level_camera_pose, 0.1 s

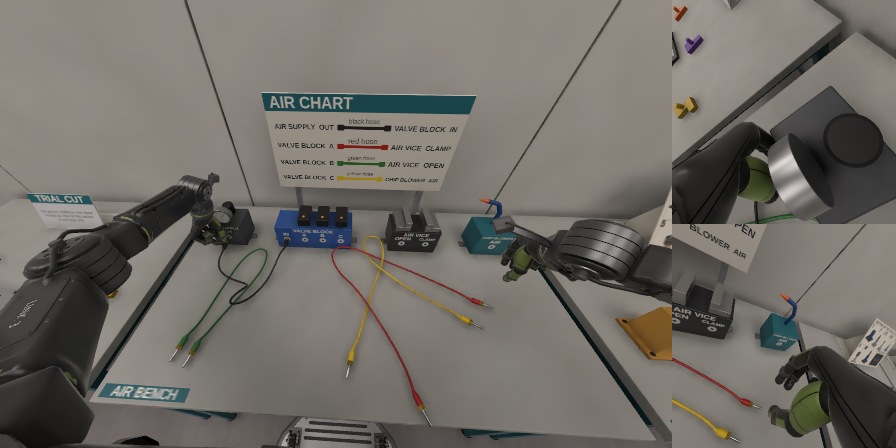R 390 426 287, 0 100 1, 54 -1 84, 28, tips 15 25 124, 24 68 126, 6 68 125, -10 40 66, -22 39 60. L -384 573 506, 43 90 0, 90 -43 -4, 0, tips 10 -43 121, 22 -50 123, 6 -57 125, -10 -43 56, -22 -42 50. Base. Camera 628, 0 70 71, 100 0 0
R597607322500600501554499584028t500500500i500500500m500500500r500500500l500500500 L404643377543590500590457496000t500500500i500500500m500500500r500500500l500500500 B500500500

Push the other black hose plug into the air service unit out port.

L405644377543590500590457495000t506495499i501501500m500504498r500500501l501501502
